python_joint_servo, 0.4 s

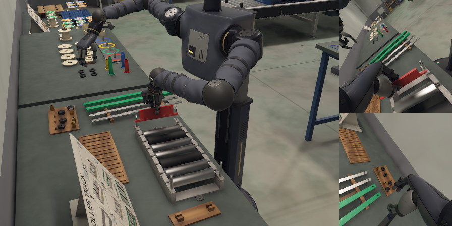R joints 62 105 -66 116 97 -47 -4, 419 -461 233, 0 0 -100, 97 26 0, 42, tips 15 18 125, 24 75 126, 6 75 126, -10 40 66, -21 39 59. L joints 80 32 -98 122 87 -47 -18, 323 -20 129, -1 0 -100, 26 97 0, 1, tips 15 -38 124, 23 -54 126, 6 -54 125, -11 -43 56, -22 -42 51. Torso joints 770. Base. Camera 1006 1072 830, -49 -72 -49, -82 57 -2
right.servo_j([1.083, 1.826, -1.154, 2.020, 1.693, -0.822, -0.064])
right.gripper.move(0.042)
right.move_thumb(0.015, 0.018, 0.125)
right.move_index(0.024, 0.075, 0.126)
right.move_middle(0.006, 0.075, 0.126)
right.move_ring(-0.010, 0.040, 0.066)
right.move_little(-0.021, 0.039, 0.059)
left.servo_j([1.394, 0.566, -1.718, 2.136, 1.512, -0.827, -0.320])
left.gripper.move(0.001)
left.move_thumb(0.015, -0.038, 0.124)
left.move_index(0.023, -0.054, 0.126)
left.move_middle(0.006, -0.054, 0.125)
left.move_ring(-0.011, -0.043, 0.056)
left.move_little(-0.022, -0.042, 0.051)
torso.move(0.770)
base.move(0.000, 0.000, 0.000)

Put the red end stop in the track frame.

right.servo_j([1.083, 1.825, -1.154, 2.021, 1.693, -0.822, -0.063])
right.move_thumb(0.015, 0.017, 0.125)
right.move_middle(0.006, 0.076, 0.126)
left.servo_j([1.369, 0.565, -1.732, 2.122, 1.485, -0.811, -0.330])
left.gripper.move(0.000)
left.move_thumb(0.017, -0.058, 0.116)
left.move_index(0.021, -0.043, 0.121)
left.move_middle(0.006, -0.046, 0.121)
left.move_little(-0.021, -0.041, 0.051)
